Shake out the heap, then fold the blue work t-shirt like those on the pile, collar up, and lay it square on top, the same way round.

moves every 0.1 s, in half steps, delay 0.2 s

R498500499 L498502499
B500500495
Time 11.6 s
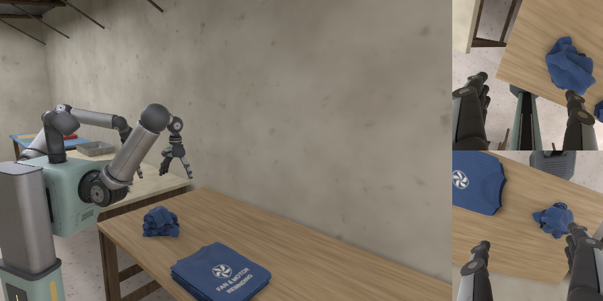C513 R444604574501600500408500540126t500425645i523574647m500574647r477574647e440529496 L369624629500600500592500461126t500576645i523426647m500426647r477426647e295540616

B500500482
L499500497 B500500465
R500502496 L500500496 B500500450
B500500439
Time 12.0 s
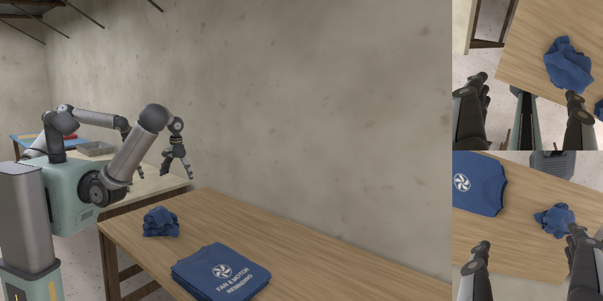C513 R447604568501600500411500545126t500425645i523574647m500574647r477574647e439529491 L374624627500600500590500456126t500576645i523426647m500426647r477426647e300540618

B500500434
B500500434
B500500440
B500500448
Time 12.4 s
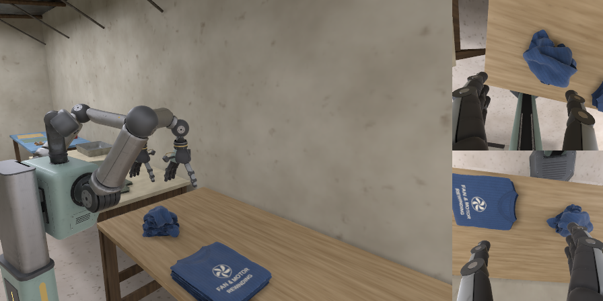C513 R455604544500600500421500561126t500425645i523574647m500574647r477574647e432529470 L395624616500600500580500440126t500576645i523426647m500426647r477426647e320540621

B500500463
B500500479
hold
hold
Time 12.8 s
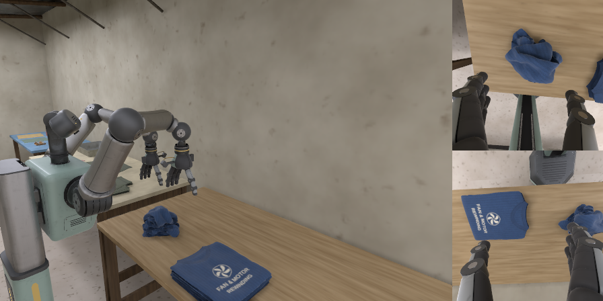C513 R458604529500600500428500570126t500425645i523574647m500574647r477574647e426529458 L407624607500600500572500431126t500576645i523426647m500426647r477426647e333540621

hold
hold
hold
L500502500500494500500t500496500i500504500m500504500r500504500
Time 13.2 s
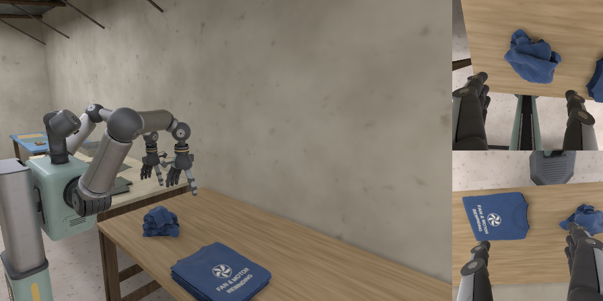C513 R458604529501600500428500570126t500425645i523574647m500574647r477574647e426529458 L407624608500600500572500431126t500576645i523426647m500426647r477426647e333540621

L500502500500486500500t500493500i500507500m500507500r500507500e502494492
L503504499500476500500t500490500i500509500m500509500r500509500e503490488
L505506498500470500500t500490500i500510500m500510500r500510500
L507510499500468500500t500491500i500510500m500510500r500510500
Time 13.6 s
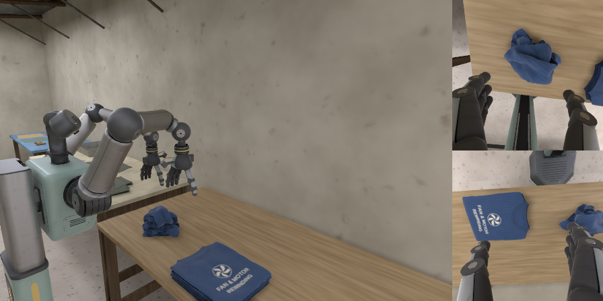C513 R458604529501600500428500570126t500425645i523574647m500574647r477574647e426529458 L407624608500600500579500438118t500569645i523433647m500433647r477433647e333539620

L507512499500468500500t500492500i500510500m500510500r500510500
L505516498501468498500t500494500i500504500m500504500r500504500
L505518498501468498500t500494500i500504500m500504500r500504500
L505520498500468500500t500497501i500504500m500504500r500504500
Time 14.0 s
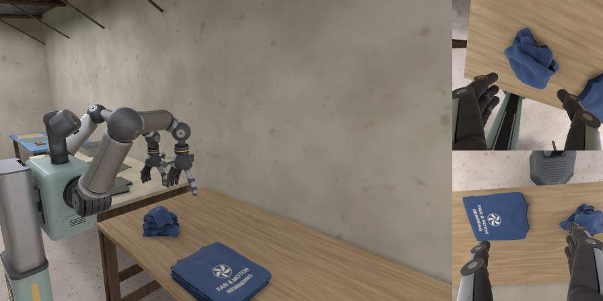C513 R458604529501600500428500570126t500425645i523574647m500574647r477574647e426529458 L409627608500600500591500459097t500559646i523444647m500444647r477444647e336541621

L505524498500466500500t500504499i500501500m500501500r500501500
L503526499500468500500t500501499i500501500m500501500r500501500
L503528499500468500500t500497499
L504530497500468500500t500486500i500506500m500506500r500506500
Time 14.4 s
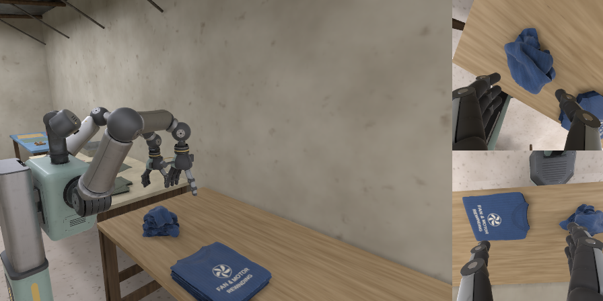C513 R458604529501600500428500570126t500425645i523574647m500574647r477574647e426529458 L411631607500600500599500483095t500559645i523447647m500447647r477447647e338545623

L504532497500468500500t500498500i500501500m500501500r500501500
L503534499500468500500t500495500i500502500m500502500r500502500
L503536499501468498500t500503500i500497500m500497500r500497500e510520507
L504538497501468498500
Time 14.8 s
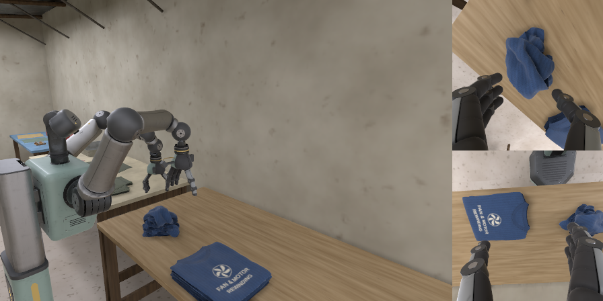C513 R458604529501600500428500570126t500425645i523574647m500574647r477574647e426529458 L412638607500600500600500507085t500552645i523449647m500449647r477449647e341550626

L503538499500468500500
L503538499500468500500
L501542498500468500500
L501544498500468500500
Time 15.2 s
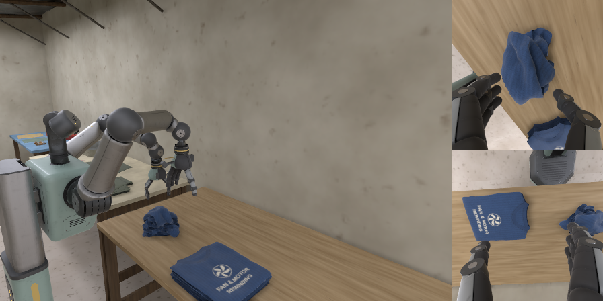C513 R458604529501600500428500570126t500425645i523574647m500574647r477574647e426529458 L413646607500600500595500531089t500554645i523447647m500447647r477447647e344555627

L501544498500468500500
L501548498500468500500
L501552498501472498500
L501562498499484497500
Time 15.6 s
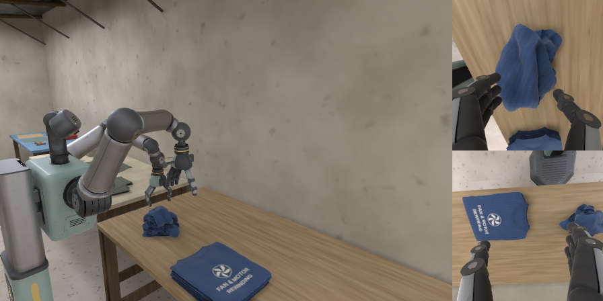C513 R458604529501600500428500570126t500425645i523574647m500574647r477574647e426529458 L413656607499600500585500553089t500554645i523447647m500447647r477447647e347562630

L501572498498494499500
L500580500e520542505
L501576498e517546506
L499564497e514548507
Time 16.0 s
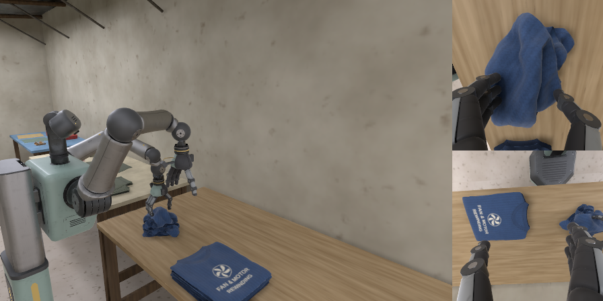C513 R458604529501600500428500570126t500425645i523574647m500574647r477574647e426529458 L414671607500600500581501559089t500554645i523447647m500447647r477447647e350571632

L499546497e509534504
L498524499
L498510499
Lr500501500
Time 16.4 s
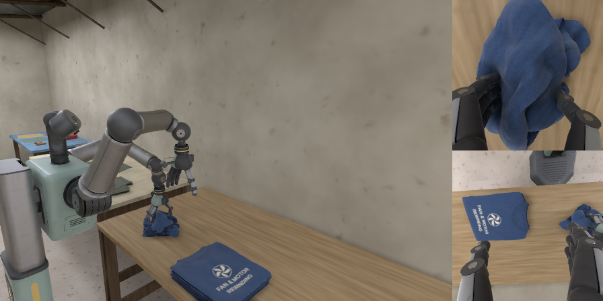C513 R458604529501600500428500570126t500425645i523574647m500574647r477574647e426529458 L414681607500600500581501559089t500554645i523447647m500447647r477447647e352578633

Lt500501500
Lt500501499
hold
Lt500501499
Li500501499m500500499
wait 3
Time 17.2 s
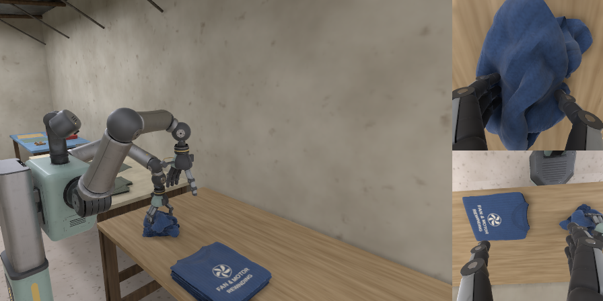C513 R458604529501600500428500570126t500425645i523574647m500574647r477574647e426529458 L414681607500600500581501559090t500555644i523447646m500447646r477447647e352579633

hold
Li500500501m500500501
hold
Lt500497501i500505501m500504501r500503500
Lt500494501m500505500r500505500
hold
Li500504500m500504500r500505500
Lt500498500i500504500m500505500r500505500
Lt500498500i500504500m500505500r500505500
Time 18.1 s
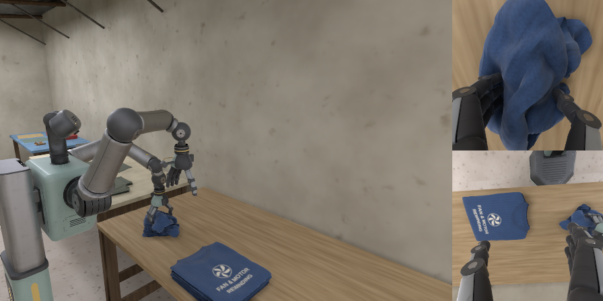C513 R458604529501600500428500570126t500425645i523574647m500574647r477574647e426529458 L414681607500600500581501559082t500551645i523451647m500452647r477450646e352579633

Lt500497500i500505500m500505500r500505500
Lt500496500m500505500r500505500
Lt500496500i500505500m500505500r500505500
Lt500496500i500505500m500505500r500505500
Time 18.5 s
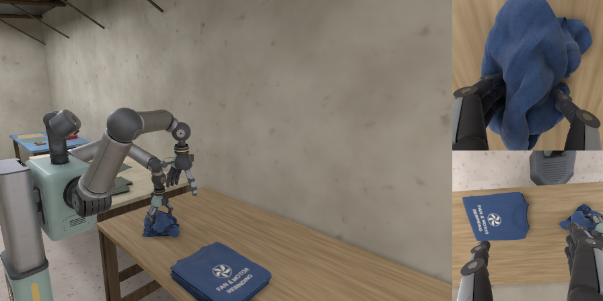C513 R458604529501600500428500570126t500425645i523574647m500574647r477574647e426529458 L414681607500600500581500559075t500549645i523456647m500457647r477455646e352579633

Lt500496500i500505500m500505500r500505500
Lt500496500i500505500m500505500r500505500
Lt500496500i500505500m500505500r500505501
Lt500496500i500505500m500505500r500505501
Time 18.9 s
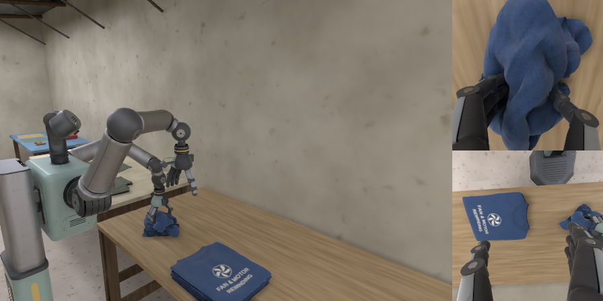C513 R458604529501600500428500570126t500425645i523574647m500574647r477574647e426529458 L414681607500600500581500559066t500546645i523460647m500462647r477459646e352579633

Lt500495500i500505500m500505500r500505500
Li500505500m500505500r500505500
Lt500495500i500506500m500505500r500505500
Lt500495500m500505500r500505500
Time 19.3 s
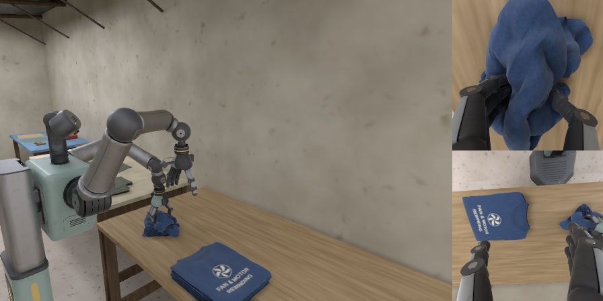C513 R458604529501600500428500570126t500425645i523574647m500574647r477574647e426529458 L414681607500600500581500559058t500543645i523465647m500467647r477463647e352579633

Lt500495500i500506500m500506500r500505500
Lt500495500i500506500m500506500r500506500
Lt500495500i500506500m500506500
Lt500495499i500507499m500506499r500506499
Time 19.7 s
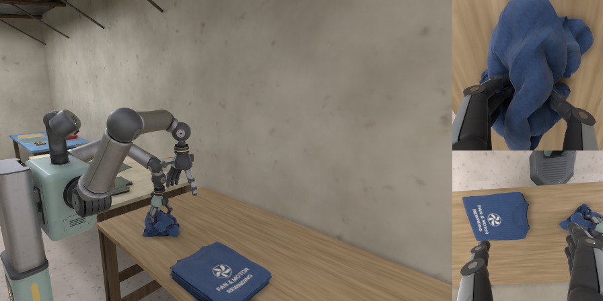C513 R458604529501600500428500570126t500425645i523574647m500574647r477574647e426529458 L414681607500600500581500559050t500539645i523470647m500472647r477467647e352579633

Lt500494499i500507499m500506499r500506499
Li500506500m500506500r500506500
Lt500495500i500506500m500506500
Lt500495500i500506500m500506500r500505500
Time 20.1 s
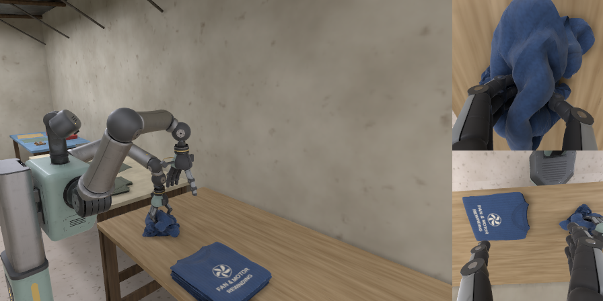C513 R458604529501600500428500570126t500425645i523574647m500574647r477574647e426529458 L414681607500600500581500559041t500536645i523476647m500477647r477473646e352579633

Lt500495500i500507499m500507499r500506500
Lt500495500i500507499m500507499
Lt500495500i500507499m500507499r500506500
Lt500494500m500507500r500506500
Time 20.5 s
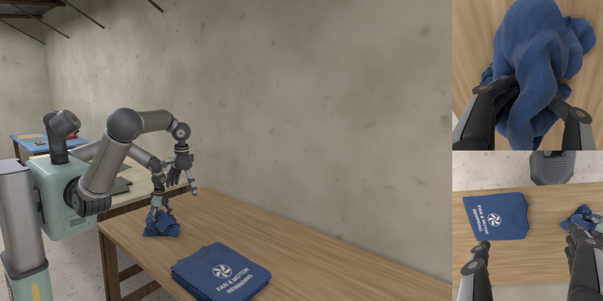C513 R458604529501600500428500570126t500425645i523574647m500574647r477574647e426529458 L414681607500600500581500559034t500533645i523481647m500481647r477477647e352579633

Lt500499500i500506500r500506500
Li500506499m500507499r500506499
Li500507499m500509498r500507499
Lt500498499i500507499r500507499
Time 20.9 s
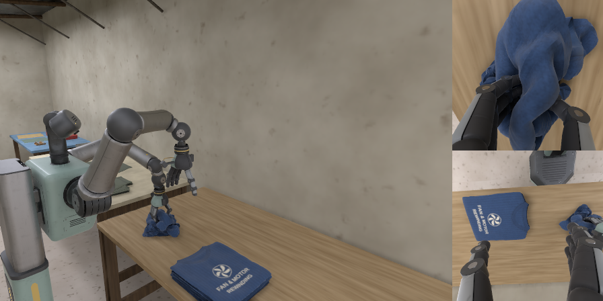C513 R458604529501600500428500570126t500425645i523574647m500574647r477574647e426529458 L414681607500600500581500559030t500533646i523485648m500485648r477482647e352579633

Lt500498499i500507499m500508499
Lt500498499i500507499m500507499r500506500
Lt500499499i500507499m500507499
Li500507500m500508499r500506500
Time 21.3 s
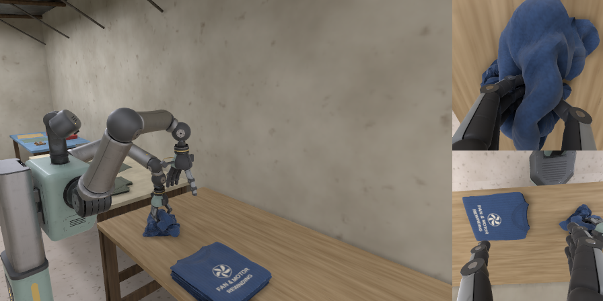C513 R458604529501600500428500570126t500425645i523574647m500574647r477574647e426529458 L414681607500600500581500559027t500535646i523490647m500490648r477487647e352579633

Lt500499499i500507499m500508498r500507499
Lt500499500i500507499
Lt500499499m500506498r500507499
Lt500499500
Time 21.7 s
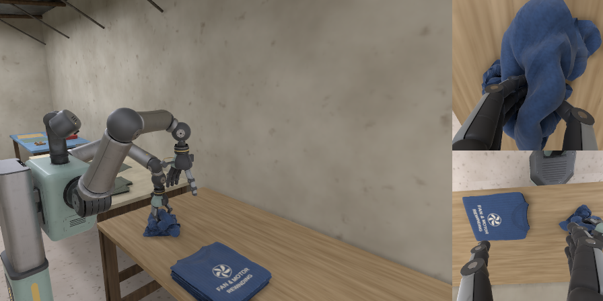C513 R458604529501600500428500570126t500425645i523574647m500574647r477574647e426529458 L414681607500600500581500559026t500539645i523495648m500495648r477492647e352579633

Lt500499500r500506500
Lt500488498i500508496m500507496r500505497
Lt500474494i500514492m500513493r500511493
Lt500463488i500519489m500518490r500516490
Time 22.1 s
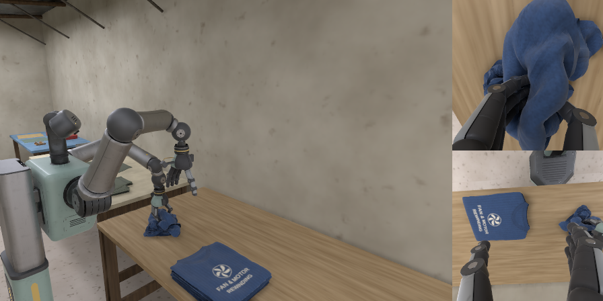C513 R458604529501600500428500570126t500425645i523574647m500574647r477574647e426529458 L414681607500600500581500559027t500542645i523497648m500497647r477496648e352579633

Lt500466488i500517491m500517491
Lt500469489m500516492r500513494
Lr500513494
hold
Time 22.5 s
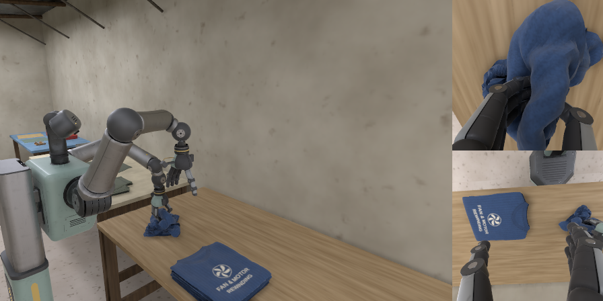C513 R458604529501600500428500570126t500425645i523574647m500574647r477574647e426529458 L414681607500600500581500559013t500532643i523502645m500501645r477503644e352579633

Lt500469489
Lr500513493
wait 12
L496502500
hold
hold
hold
hold
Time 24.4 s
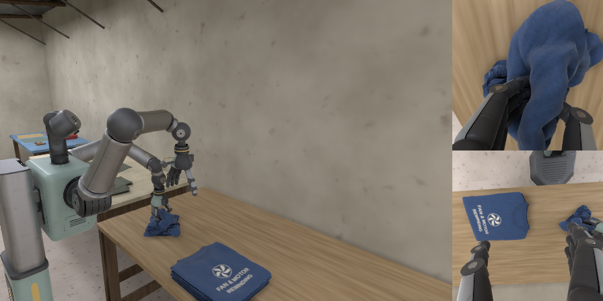C513 R458604529501600500428500570126t500425645i523574647m500574647r477574647e426529458 L414681607500600500581500559013t500532644i523502646m500502646r477504644e352579633

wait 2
R498496499 L498498499
R498488499e502486501 L498490499e500488500
R496478498e503476499 L498480499e502478501
R496470500e503466499 L498470499e502468501
R498464499e502462501 L498464499e500462500
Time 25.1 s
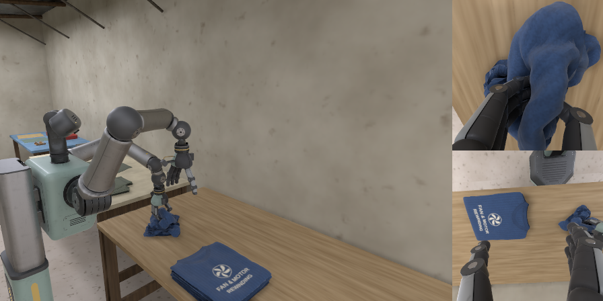C513 R458601529501600500428500570126t500425645i523574647m500574647r477574647e426526458 L414679607500600500581500559012t500532644i523502646m500502646r477504644e352576633

R498454499e498454504 L498452499e498452499
R496446498e494452504 L498444499e498450499
R496452498e496456503 L498452499e498454499
R498456499e499458502 L498458499e500458500
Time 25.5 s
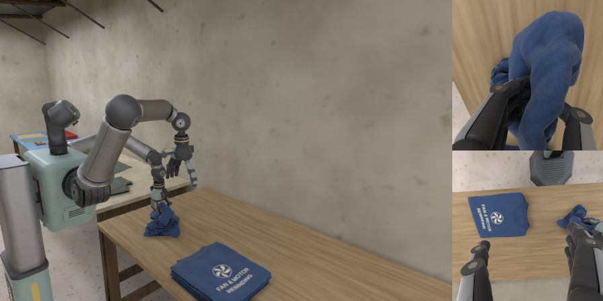C513 R458591529500600500428500570126t500425645i523574647m500574647r477574647e426517459 L414669607500600500581500559012t500531644i523502646m500502646r477504644e352566633

R498462499e501460503 L498462499e500460500
R498464499e502462501 L498462499e500462500
R497460501e501458503 L498458499501500498500e500460500
R496458500e499458502 L496458498e500458500
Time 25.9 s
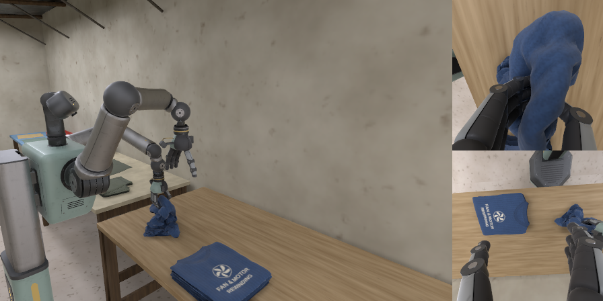C513 R458582529501600500428500570126t500425645i523574647m500574647r477574647e425508459 L414660607500600500581500559012t500531644i523502646m500502646r477504644e352557633

R496460498e500460500 L498460499e500460500
R496464498e502460501 L498462499e503462499
R498460499e502458501 L498460499e500460500
R498462499e502460501 L498462499e501460498
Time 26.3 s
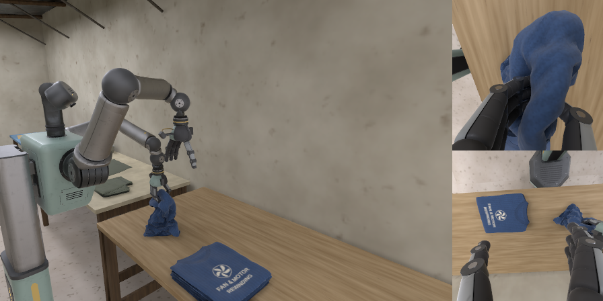C513 R457573529501600500428500570126t500425645i523574647m500574647r477574647e425499459 L414651607500600500581500559012t500531644i523502646m500502646r477504644e352548633

R498460499e499460502 L498460499e501460498
R496460498e499460502 L498460499e500460500
R496462498e502460501 L498462499e500462500
R496462498e502460501 L496460498e500460500
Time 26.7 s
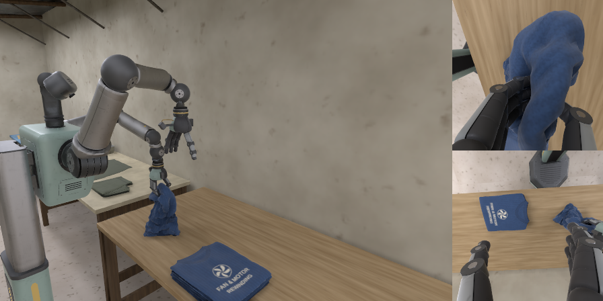C513 R458564529501600500428500570126t500425645i523574647m500574647r477574647e425490459 L414642607500600500581500559012t500531644i523502646m500502646r477504644e352540633

R498462499e502460501 L496460498e500460500
R498460499e501458503 L498458499e500460500
R496458500e501456503 L498458499e500458500
R496460500e502458501 L497460501e501458498
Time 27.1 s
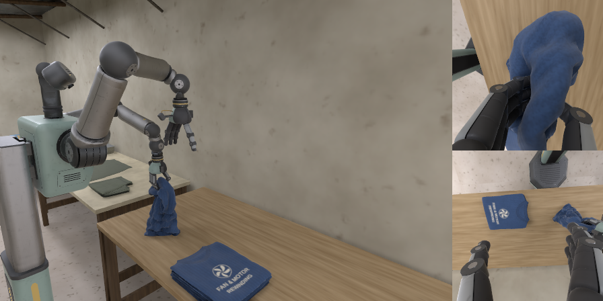C513 R458555529501600500428500570126t500425645i523574647m500574647r477574647e425481459 L414633607500600500581500559012t500531644i523502646m500502646r477504644e352531633

R496458498e502458501 L498458499e501456498
R496458498e502458501 L498458499e501458498
R496464498e502460501 L496464498e502462501
R498472499e506464501 L496470500e502466501
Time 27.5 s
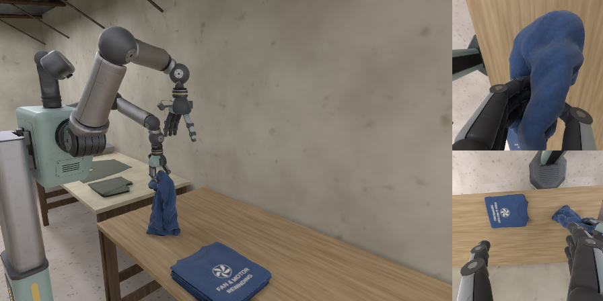C513 R458546529501600500428500570126t500425645i523574647m500574647r477574647e426472459 L414624607500600500581500559012t500531644i523502646m500502646r477504644e352522633

R498478499e507472499 L497478501e503474499
R496488498e504484500 L498488499
R496498498 L498496499
hold
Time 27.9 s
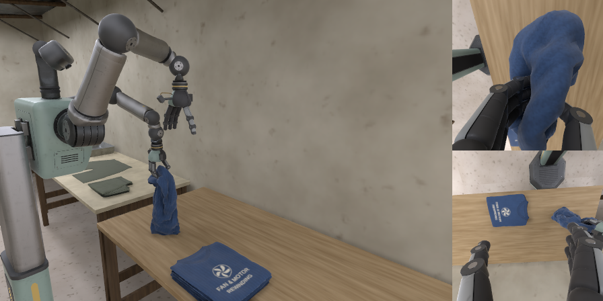C513 R458541529501600500428500570126t500425645i523574647m500574647r477574647e427466458 L414619607500600500581500559012t500531644i523502646m500502646r477504644e352516633

hold
hold
hold
hold
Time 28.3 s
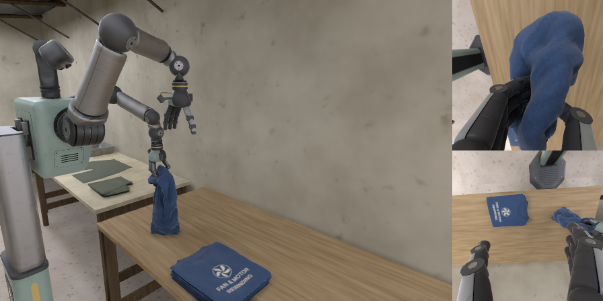C513 R458541529501600500428500570126t500425645i523574647m500574647r477574647e427466458 L414619607500600500581500559012t500531644i523502646m500502646r477504644e352516633

hold
hold
hold
hold
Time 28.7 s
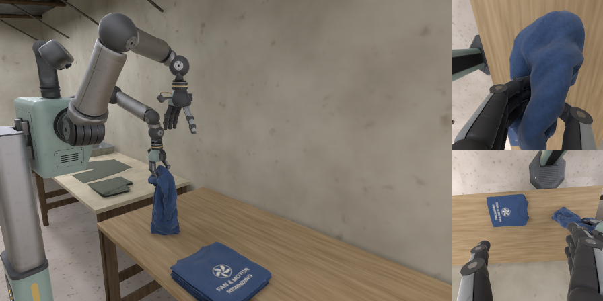C513 R458541529501600500428500570126t500425645i523574647m500574647r477574647e427466458 L414619607500600500581500559012t500531644i523502646m500502646r477504644e352516633

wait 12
R496502498500504504500 L496488500505504498500
R496504498502510510500 L496472500509510495500
R495508496504516515500 L496456500512518493500
R496510494507520519500 L495446502517522492500
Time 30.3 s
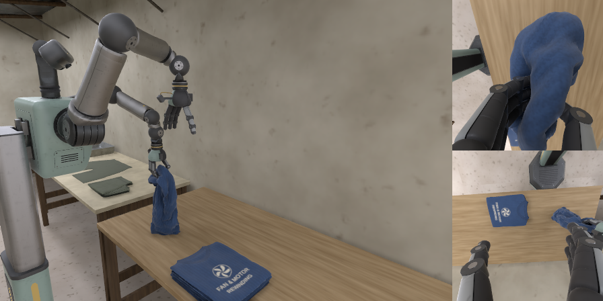C513 R458542529498600500430499571126t500425645i523574647m500574647r477574647e428467458 L414617607501600502582498557012t500531644i523502646m500502646r477504644e352514632

R496510494506522520500 L495442502517524492500
R495512496505524522500 L494440504517524492500
R495512497505522522500 L493440506519524493500
R495512497505522522500e517522483 L493440506519524491500
